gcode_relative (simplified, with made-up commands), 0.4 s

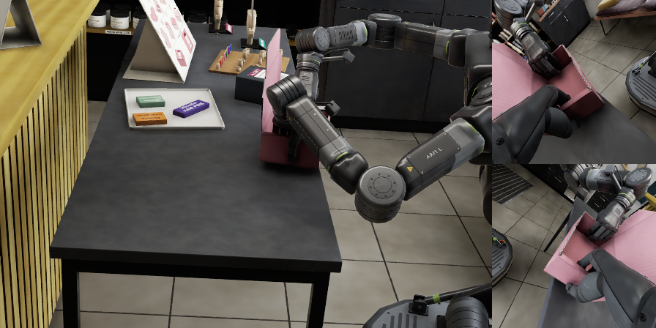R 496 -40 847, 0 0 -100, -3 100 0, 16, tips 16 36 124, 22 55 126, 4 78 124, -12 62 121, -28 64 109. L 494 169 842, -1 0 -100, -2 100 0, 5, tips 16 -38 123, 21 -57 125, 4 -58 124, -12 -58 121, -27 -57 110. Base. Camera 289 1832 1614, 17 -89 -43, -97 -22 7

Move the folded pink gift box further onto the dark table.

T1 G91 G1 X1.8 Y-0.5 Z-0.6 A0.0 B0.1 C0.0 S0.7
T2 G91 G1 X1.3 Y-0.4 Z-0.7 A0.0 B0.1 C0.0 S0.0
M100 (base) 87.9 -9.8 12.3
